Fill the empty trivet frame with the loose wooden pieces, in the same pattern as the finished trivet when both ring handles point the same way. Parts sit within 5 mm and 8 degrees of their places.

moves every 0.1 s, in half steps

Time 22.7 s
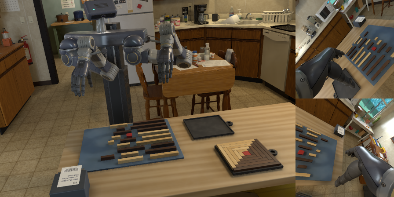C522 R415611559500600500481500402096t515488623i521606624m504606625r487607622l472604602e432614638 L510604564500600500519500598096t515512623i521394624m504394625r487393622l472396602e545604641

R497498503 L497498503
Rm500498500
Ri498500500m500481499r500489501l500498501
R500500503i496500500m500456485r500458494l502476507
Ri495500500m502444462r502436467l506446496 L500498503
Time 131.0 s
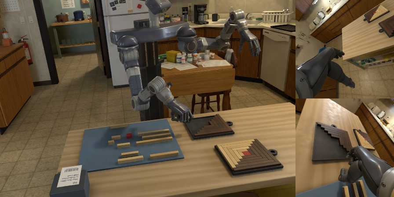C522 R527663551503600505588500452020t517523607i517571608m506543574r490541564l478540558e475658612 L641604650500600500458500591096t515512623i521394624m504394625r487393622l472396602e623604732

R375494483501552501500r500500502
R372496483501552501500l501499501
R373498481499552501500r500499501
R375500483499552501500r500499501
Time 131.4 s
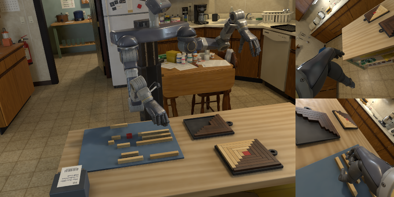C522 R499663547505600503562499422020t517523607i517571608m506543574r490541566l479539559e468662619 L641605650500600500458500591096t515512623i521394624m504394625r487393622l472396602e623604732

R375502483500552503500
R375504483500552503500
R383506483499548501500
R396508485499542501500
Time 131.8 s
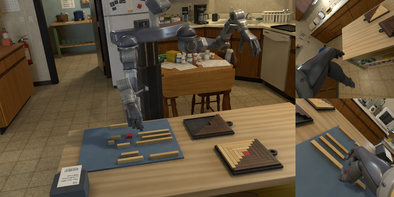C522 R473664543505600501528499404020t517523607i517571608m506543574r490540566l479539560e464664623 L641605650500600500458500591096t515512623i521394624m504394625r487393622l472396602e623604732

R417510490500534503500
R439510494501524501500
R469506496500514500500
hold
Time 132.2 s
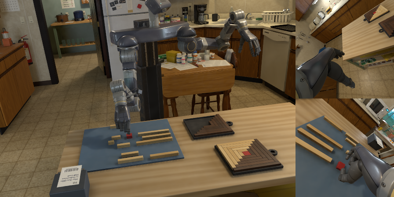C522 R462666541505600500513500401020t517523607i517571608m506543574r490540566l479539560e462665624 L640604650500600500458500591096t515512623i521394624m504394625r487393622l472396602e623604732

R499500501
hold
R499500501
R500512503500498500500
R501522504500498503500
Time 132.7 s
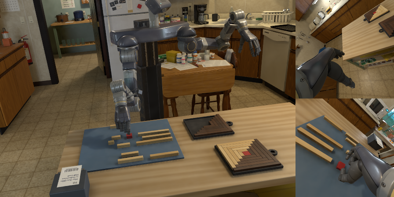C522 R462667541505600500513500401020t517523607i517571608m506543574r490540566l479539560e462665624 L641604650500600500458500591096t515512623i521394624m504394625r487393622l472396602e623604732

R501522504
R500518503
R500512500
R500508500
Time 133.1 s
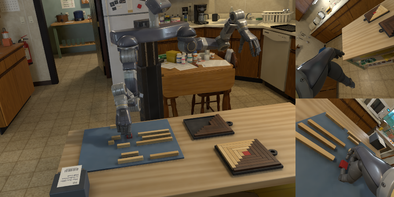C522 R463671541503600500514500401020t517523607i517571608m506543574r490540566l479539560e463666627 L641605650500600500458500591096t515512623i521394624m504394625r487393622l472396602e623604732

hold
hold
Rt500504500i501496500
Rt500505500i501495500
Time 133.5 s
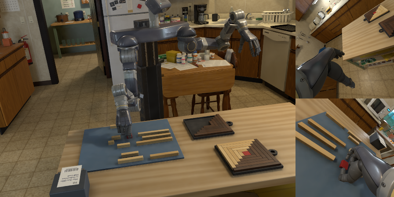C522 R463671541503600500514500401017t517524607i517569608m506543574r490540566l479539560e463666628 L641605650500600500458500591096t515512623i521394624m504394625r487393622l472396602e623604732

hold
Ri500495500
Ri500495500
Rt500497500i500499500
Rt500501499i501498499m500500499r500500499l500501499
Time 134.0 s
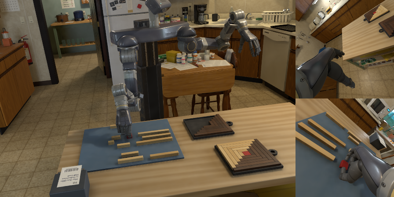C522 R463671541503600500514500401013t517526607i517565608m506543574r490540566l479539560e463666628 L641605650500600500458500591096t515512623i521394624m504394625r487393622l472396602e623604732

Rm500500497r500500497l500500497
Rt500504499i500496499
Rm500500497r500500497l500500497
Rm500500497r500500497l501501498
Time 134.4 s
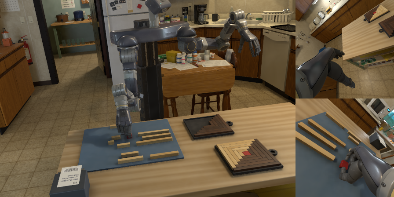C522 R463671541503600500514500401013t517526607i517565608m506543571r490540563l479539557e463666628 L641605650500600500458500591096t515512623i521394624m504394625r487393622l472396602e623604732

Rm500500497l501501498
Rm500500497r500501498l500501498
R496500501
R496492501
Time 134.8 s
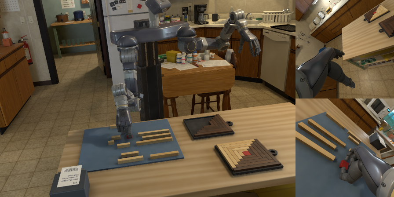C522 R463671541503600500514500401013t517527607i517565608m506543567r491541560l479540554e463666628 L641605650500600500458500591096t515512623i521394624m504394625r487393622l472396602e623604732

R499484501m500501499r499501499
R499472501
R503466503
R524472505
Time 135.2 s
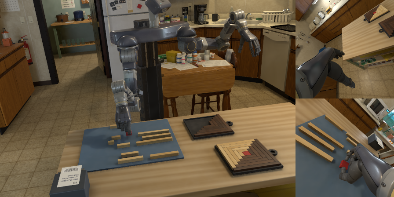C522 R463666542503600500513500401013t517527607i517565608m506544566r490542560l478540554e463665624 L641604650500600500458500591096t515512623i521394624m504394625r487393622l472396602e623604732

R551480510
R580484516501500499500
R603486519
R612490521
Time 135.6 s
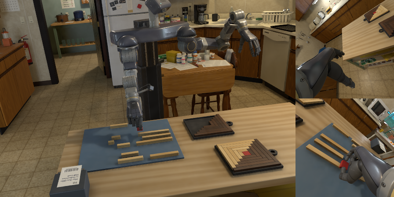C522 R480662545504600501513500401013t517527607i517565608m506544566r490542560l478540554e466665624 L641604650500600500458500591096t515512623i521394624m504394625r487393622l472396602e623604732

R614490523
R612492524
R611496522500498497500
R612498521
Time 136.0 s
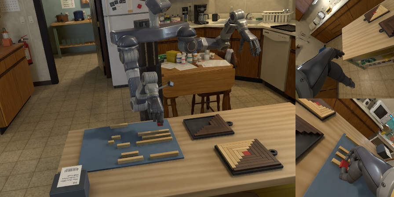C522 R506661550504600501514500401013t517527607i517565608m506544566r490542560l478540554e473664624 L641605650500600500458500591096t515512623i521394624m504394625r487393622l472396602e623604732

R612498521
R611500522
R611502522e537482482
R612504521
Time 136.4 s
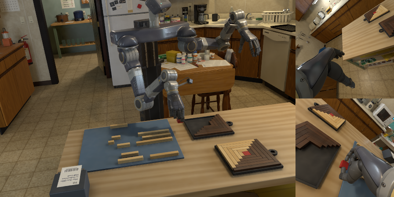C522 R531661555504600501514500401013t517527607i517565608m506544566r490542560l478540554e481661620 L641605650500600500458500591096t515512623i521394624m504394625r487393622l472396602e623604732

R610506521500500497500
R604506521
R594508519
R573508517499500499500
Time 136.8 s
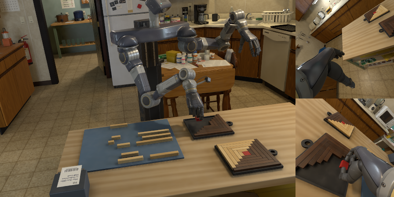C522 R555663559505600501514501401013t517527607i517565608m506544566r490542560l478540554e492655618 L641605650500600500458500591096t515512623i521394624m504394625r487393622l472396602e623604732

R549508512
R524506505
hold
hold
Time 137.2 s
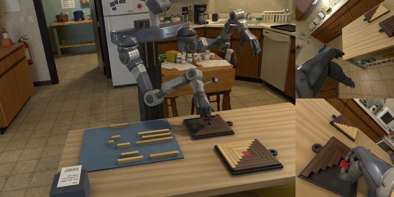C522 R562664561505600501514500401013t517527607i517565608m506544566r490542559l478540554e495653618 L641605650500600500458500591096t515512623i521394624m504394625r487393622l472396602e623604732

R496498501
hold
hold
R498510483502502493500
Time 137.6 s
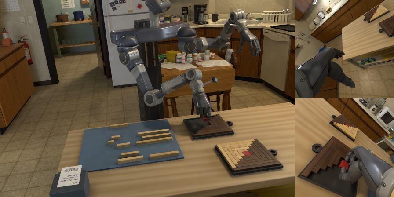C522 R562664561506600501514500401013t517527607i517565608m506544566r490542559l478540554e495653618 L641605650500600500458500591096t515512623i521394624m504394625r487393622l472396602e623604732

R498522469503502486500
R498526477502502490500
R499522493
R503514497499500499500
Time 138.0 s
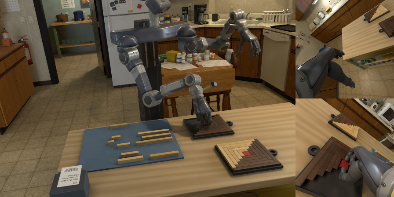C522 R563669556512599502513501401013t517527607i517565608m506544566r490542559l478540554e493655618 L641605650500600500458500591096t515512623i521394624m504394625r487393622l472396602e623604732

R503508497
R504502496
R502500496t499502499i501497498
Rt500501500i500499500
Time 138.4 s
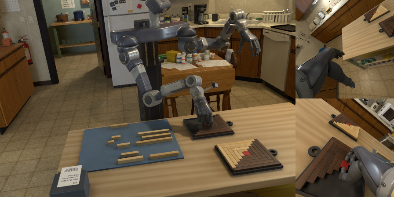C522 R564671555512599502513500401013t517527607i518565608m506544566r490542559l478540554e494654618 L641605650500600500458500591096t515512623i521394624m504394625r487393622l472396602e623604732

Rt500499500i500501500
Rt500498500i500503500
Rt500496500i500504500
Ri499505500
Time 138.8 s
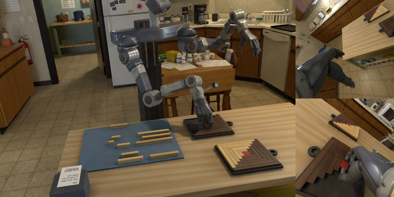C522 R564671555512599502513500401017t517524607i518568608m506544566r490542559l478540554e493654618 L641605650500600500458500591096t515512623i521394624m504394625r487393622l472396602e623604732

R499498501
Ri499503501
hold
Ri500501500
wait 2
R497490500
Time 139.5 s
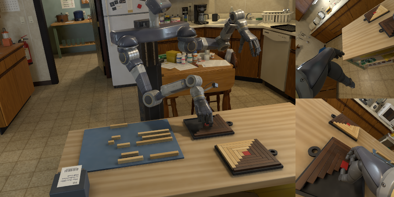C522 R564671555512599502513500401020t517522607i517571608m506544566r490542559l478540554e494654618 L641605650500600500458500591096t515512623i521394624m504394625r487393622l472396602e623604732

R493480501t500505499i500495500m500499508r500499507l500499506
R470478495t500506499
R442482488i501495500
R407486482500500503500i500497500
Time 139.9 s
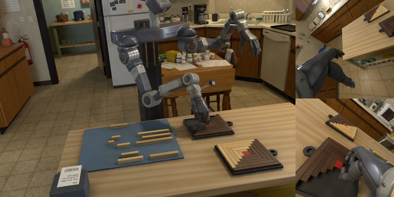C522 R558667554512599502513500401012t517527606i517567608m506543574r490541566l478539560e491655618 L641605650500600500458500591096t515512623i521394624m504394625r487393622l472396602e623604732

R381486477
R374486476t500501500
R374488476500500503500t500499500i501497499m500500499r500500499l501500499
R374492476t500501500i500500499m500501500l501500500
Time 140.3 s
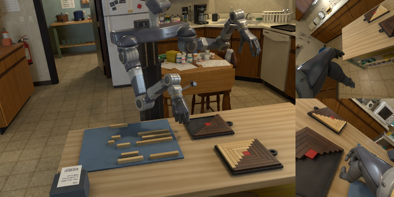C522 R531664548510599501513500401010t517529606i517565608m506543574r490541566l478539560e480661620 L640604650500600500458500591096t515512623i521394624m504394625r487393622l472396602e623604732

R372492474500500503500
R371494475500500503500t500501500
R372496474500500503500
R372496474500500503500
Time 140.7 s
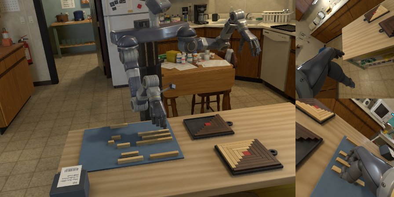C522 R503663542509600501513500401010t517530606i518565607m506544574r490541566l479539560e472663621 L641605650500600500458500591096t515512623i521394624m504394625r487393622l472396602e623604732

R374496476500500503500
R374500476500500503500
R372500474500500503500
R372502474500500503500
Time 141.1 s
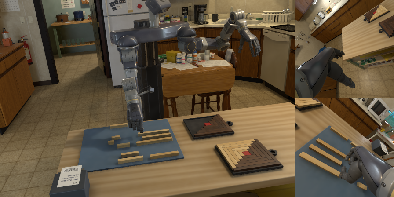C522 R475662536507600501513500401010t517530606i517565607m506544574r490541566l479539560e465662618 L641605650500600500458500591096t515512623i521394624m504394625r487393622l472396602e623604732

R374504476500500503500
R381506477
R393506479500500503500
R416508486
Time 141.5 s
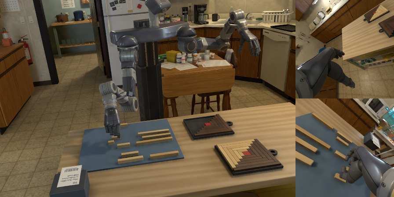C522 R449664530505600502513501401010t517530606i517565607m506544574r490541566l479539560e458659613 L640604650500600500458500591096t515512623i521394624m504394625r487393622l472396602e623604732

R441508489
R469504496499502501500
R490500501
hold
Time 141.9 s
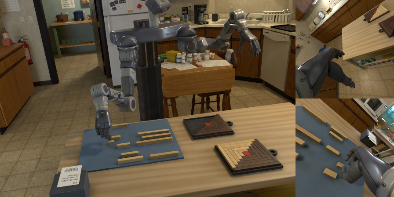C522 R441665528505600501513500401010t517530606i517565607m506544574r490541566l479539560e455658612 L640604650500600500458500591096t515512623i521394624m504394625r487393622l472396602e623604732

hold
R503512500499498501500
R506526497499496501500
R504526499
